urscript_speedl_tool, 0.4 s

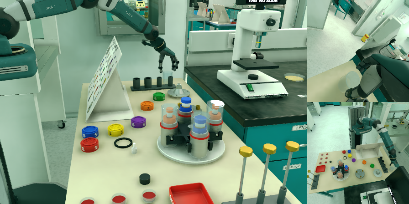R 78 408 1437, 0 100 0, 84 0 55, 67, tips 15 6 124, 21 88 125, 4 88 125. Base. Camera 485, 0 39 92, 100 0 0

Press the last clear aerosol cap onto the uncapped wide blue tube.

speedl(in_tool([-0.001, 0.000, 0.043, 0.00, 0.00, 0.00]), a=5)
rq_move(116)
set_thumb([0.000, 0.022, 0.000])
set_index([0.000, -0.022, 0.000])
set_middle([0.000, -0.021, 0.000])
set_base([0.000, 0.000, 0.000])
